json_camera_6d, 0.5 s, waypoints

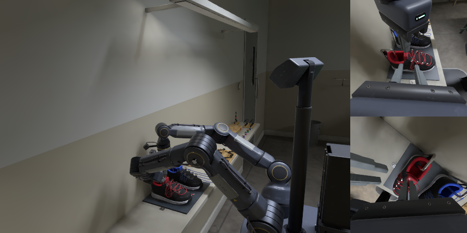R -54 287 1233, 4 97 22, -20 -21 96, 4. L -77 303 1160, 33 44 84, 87 20 -44, 30. Base. Camera 719, -4 -97 -23
{"right": {"position": [-0.054, 0.287, 1.233], "rotation": [-0.978, 0.079, -0.191, -0.204, -0.208, 0.957], "gripper": 0.004}, "left": {"position": [-0.077, 0.303, 1.160], "rotation": [0.365, -0.876, 0.315, 0.872, 0.204, -0.444], "gripper": 0.030}, "base": [0.000, 0.000, 0.000]}

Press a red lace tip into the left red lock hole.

{"right": {"position": [-0.055, 0.291, 1.237], "rotation": [-0.979, 0.090, -0.183, -0.198, -0.214, 0.956], "gripper": 0.000}, "left": {"position": [-0.076, 0.302, 1.166], "rotation": [0.369, -0.872, 0.322, 0.871, 0.204, -0.446], "gripper": 0.030}, "base": [0.000, 0.000, 0.000]}
